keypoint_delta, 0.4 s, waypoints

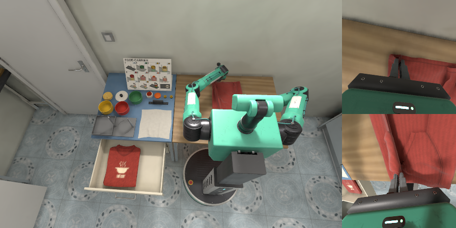R 394 1330 556, -29 96 1, 95 29 -6, 4. L 355 1397 1051, -7 96 27, 100 8 -4, 5. Base. Camera 1625, -4 89 45, 100 5 0

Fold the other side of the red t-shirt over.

R545539498484493500492499499 L515513495502498509493497509 B500500500
